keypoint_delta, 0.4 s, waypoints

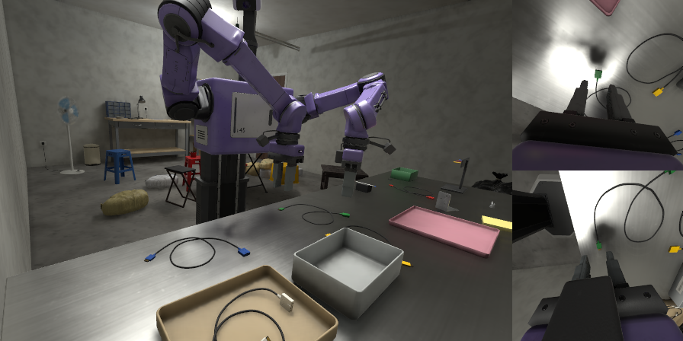R 92 199 705, 0 100 0, 71 0 -70, 32. L 279 199 685, 0 100 0, -41 0 -91, 36. Base. Camera 277, 1 22 97, 100 -6 0

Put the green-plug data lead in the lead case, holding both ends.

R501566496501501499502501500 L499567499 B500500500
